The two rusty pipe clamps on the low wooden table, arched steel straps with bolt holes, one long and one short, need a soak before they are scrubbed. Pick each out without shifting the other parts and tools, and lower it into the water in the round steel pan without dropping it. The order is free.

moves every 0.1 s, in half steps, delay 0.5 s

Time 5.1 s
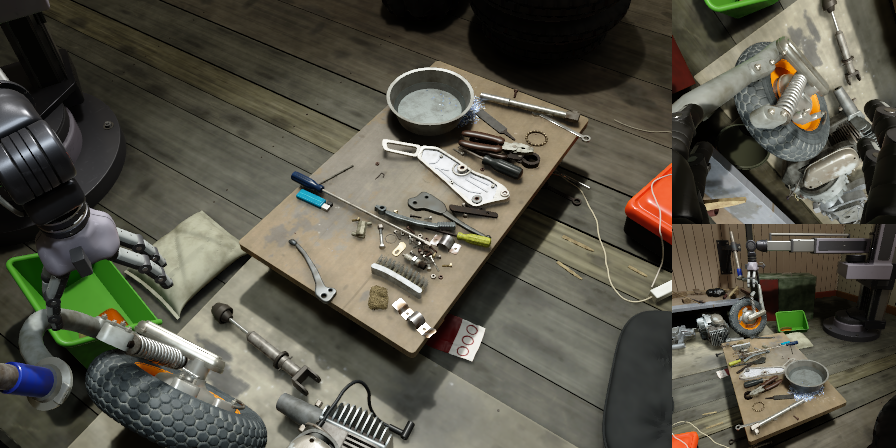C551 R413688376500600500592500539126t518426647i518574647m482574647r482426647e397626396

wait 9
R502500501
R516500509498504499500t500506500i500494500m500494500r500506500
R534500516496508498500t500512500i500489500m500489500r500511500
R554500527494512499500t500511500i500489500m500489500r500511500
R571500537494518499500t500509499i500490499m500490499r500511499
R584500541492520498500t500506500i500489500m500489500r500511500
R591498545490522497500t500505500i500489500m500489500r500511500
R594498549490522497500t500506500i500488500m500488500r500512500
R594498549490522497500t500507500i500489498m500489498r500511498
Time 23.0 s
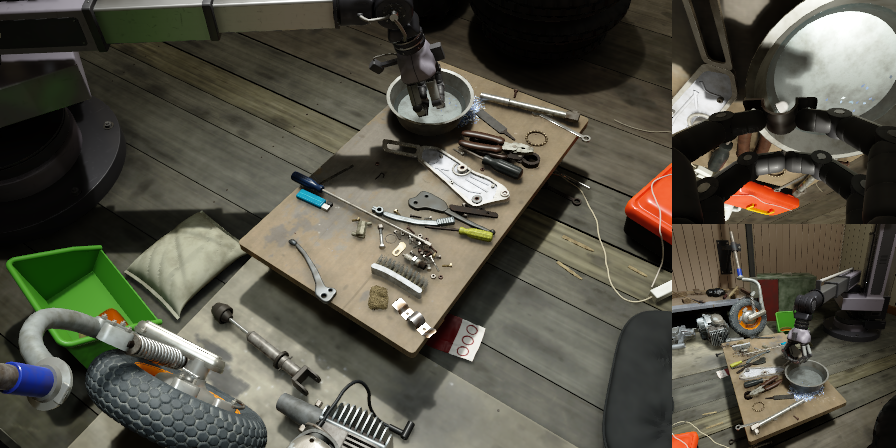C551 R533739516531595497508501600020t518480631i518516631m482506629r482494629e490680519

hold
R498500504500498500500
hold
hold
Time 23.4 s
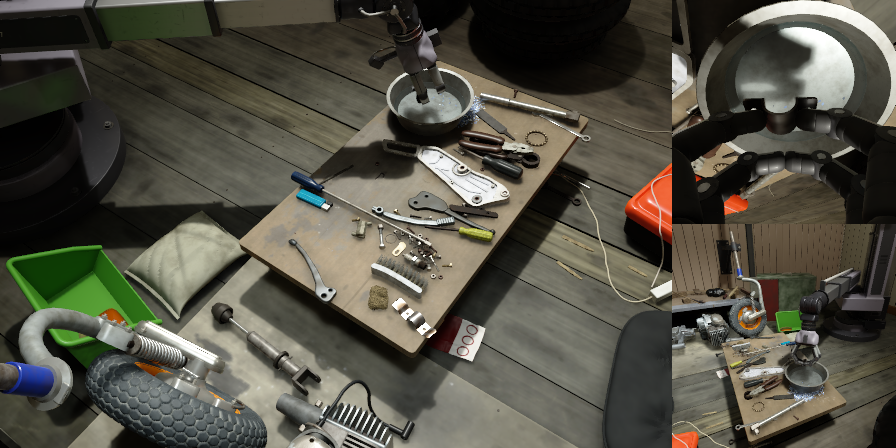C551 R533739528529596507478500598020t518480631i518516631m482506629r482494629e490680524

R501500498
R501510498e501510498
R500526500e500526500
R500542500e502538501
R500552500e504544500
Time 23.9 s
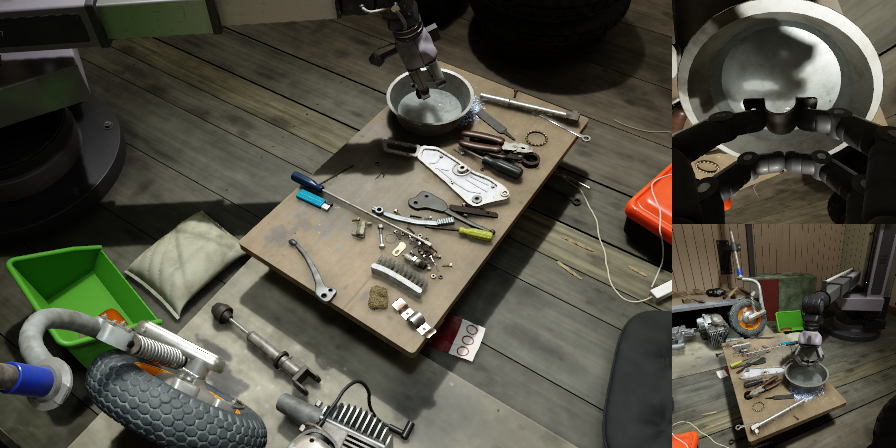C551 R532739531528596508473500596019t518480631i518516631m482506629r482494629e490680526

R500554500e506544501
R500552500e502544501
R500542500e496544498
R500526500t500506498i500493497m500496498r500504498e496526498
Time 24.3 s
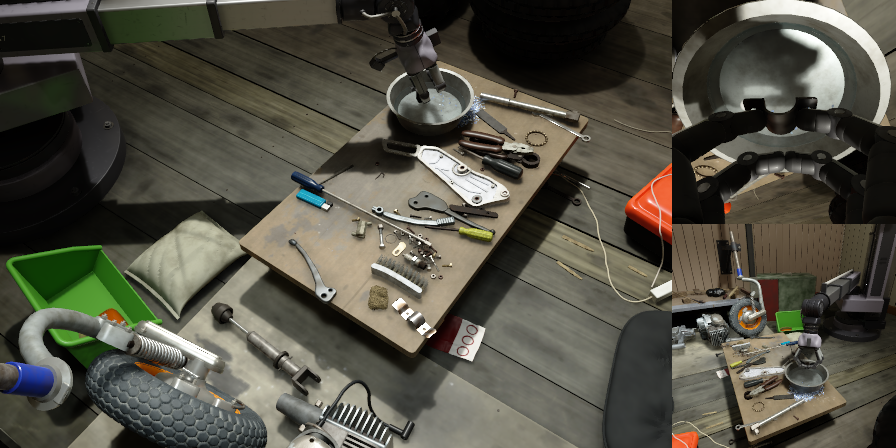C551 R532743531528596508473500596019t518480631i518516631m482506629r482494629e490683526

hold
hold
R500498500
hold
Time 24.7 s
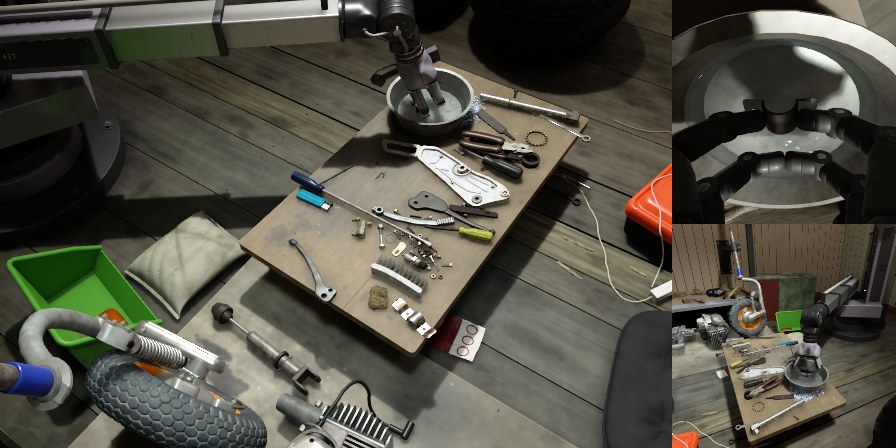C551 R532753531527596508473500596019t518480631i518516631m482506629r482494629e491693526

Ri500492497m500495499r500504499
Rt500504498i500494497m500498499r500501499
Rt500501499i500499498m500506500r500494500
Rt500498500i500504499m500514501r500487501
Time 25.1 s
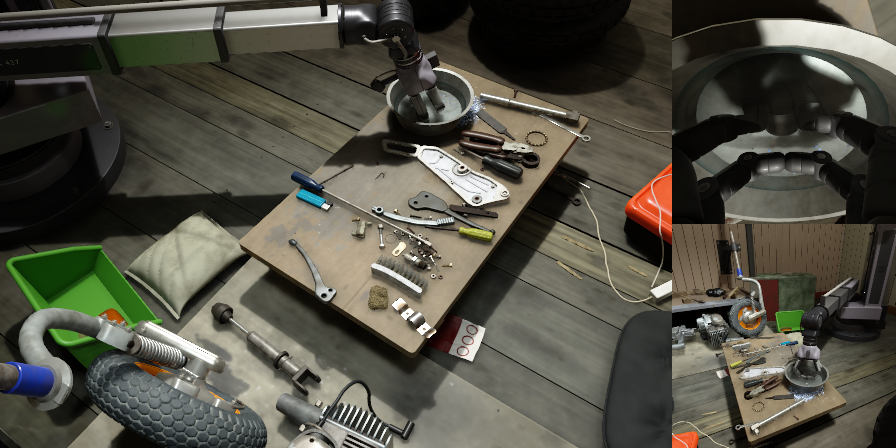C551 R532755531528596508473500596019t518481631i518516631m482506629r482494629e490696526

Rt500497500i500505499m500515501r500486501
Rt500497500
Rm500505500
hold
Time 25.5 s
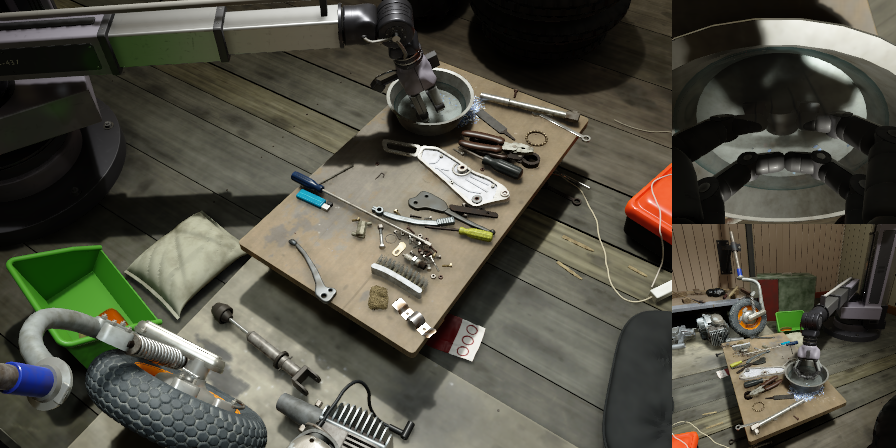C551 R532755531528596508473500596019t518481631i518516632m482506630r482493630e490696526

hold
hold
hold
hold
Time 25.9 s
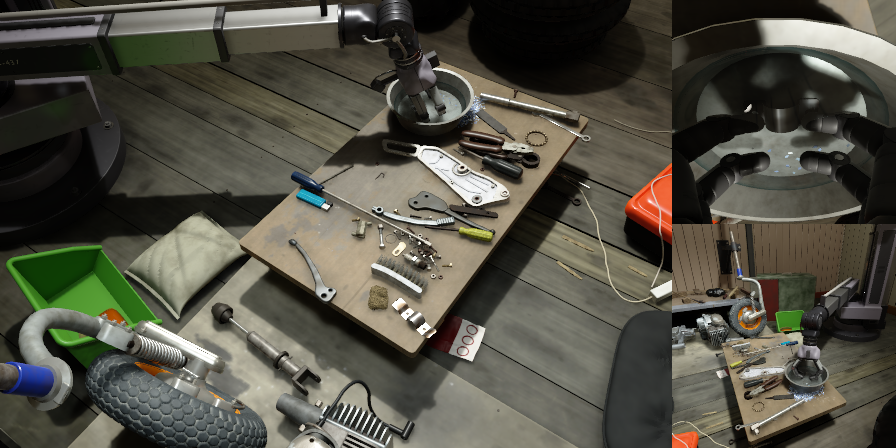C551 R532755531528596508473500596026t518479631i518520630m482520631r482481631e490696526

R500498500
R500486500e500486500
R500470500e500470500
R500456500e498460499
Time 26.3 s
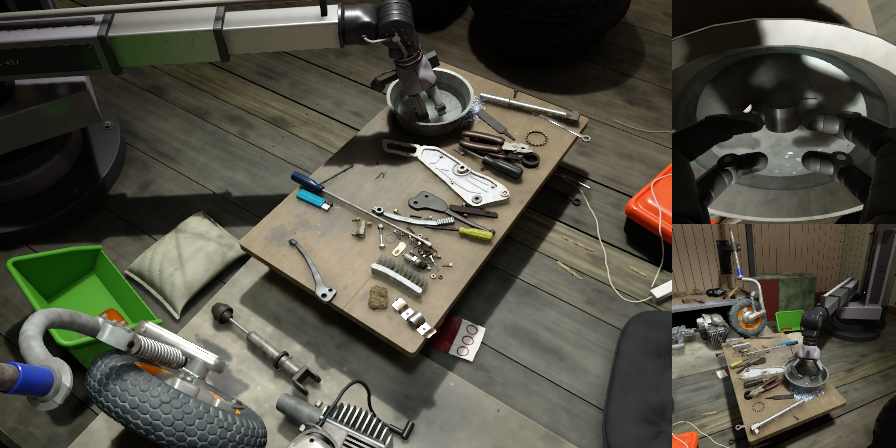C551 R532755531528596508473500596027t518478631i518521630m482522630r482479631e490696526

R500448500e496456498
R500446500e495456497
R500450500e498456499
R500460500e504458500
